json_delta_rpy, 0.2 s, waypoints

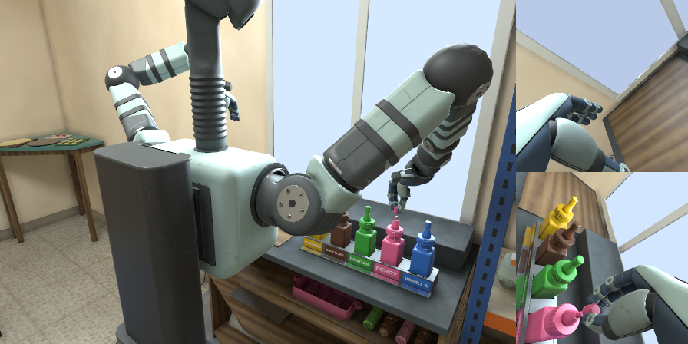R 476 -247 210, -1 0 -100, 68 73 0, 8, tips 13 27 105, 20 47 105, 5 47 105, -8 35 49. L 441 331 394, 0 0 -100, -99 -17 0, 81, tips 13 10 103, 18 -89 104, 3 -89 105, -11 -90 102. Base. Camera -387 -489 593, 73 61 -32, 64 -77 -2

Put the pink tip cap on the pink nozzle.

{"right": {"position": {"x": 0.2, "y": 1.1, "z": 0.4}, "rotation": {"roll": -0.1, "pitch": -0.1, "yaw": 0.5}, "grip": 0.00, "thumb": {"thumb_x": 0.8, "thumb_y": 6.0, "thumb_z": -1.5}, "index": {"index_x": -0.6, "index_y": -3.4, "index_z": -0.9}, "middle": {"middle_x": -0.1, "middle_y": -2.2, "middle_z": -1.0}, "ring": {"ring_x": 0.0, "ring_y": 0.0, "ring_z": -0.1}}, "left": {"position": {"x": 0.0, "y": 0.1, "z": 0.0}, "rotation": {"roll": 0.2, "pitch": 0.0, "yaw": 0.1}}, "base": {"forward": 0.0, "left": 0.7, "turn_left": 0.0}}
